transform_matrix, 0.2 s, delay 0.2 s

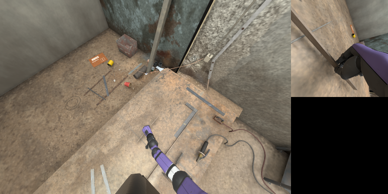R 258 -102 34, 0 -41 -91, 100 0 0, 0, tips 15 39 122, 24 54 121, 6 54 122, -8 29 64, -17 31 57. Base. Camera 238 -43 1081, 24 -27 -93, -74 -67 0
matrix: 0.005 1.000 -0.001 0.258 0.913 -0.005 -0.407 -0.102 -0.407 0.001 -0.913 0.034; gripper: 0.000; thumb: 0.015 0.039 0.122; index: 0.024 0.054 0.121; middle: 0.006 0.054 0.122; ring: -0.008 0.029 0.064; little: -0.017 0.031 0.057
base: 0.000 0.000 0.000

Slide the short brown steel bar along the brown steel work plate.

matrix: 0.004 1.000 -0.001 0.257 0.914 -0.004 -0.406 -0.098 -0.406 0.000 -0.914 0.034; thumb: 0.018 0.073 0.102; index: 0.022 0.045 0.118; middle: 0.004 0.033 0.109; ring: -0.008 0.029 0.063
base: 0.000 -0.015 0.000
